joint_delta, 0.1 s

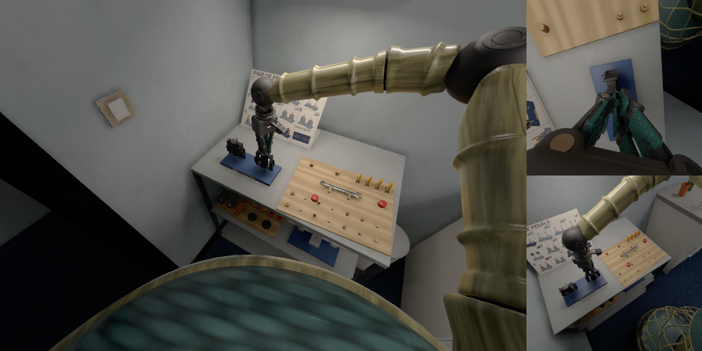R joints 110 9 66 93 110 69 31, 701 161 155, -1 -1 -100, -72 70 0, 8. Torso joints 660. Camera 125 19 684, 62 16 -76, 25 -97 0

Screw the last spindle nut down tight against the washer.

R522489473501525479752492
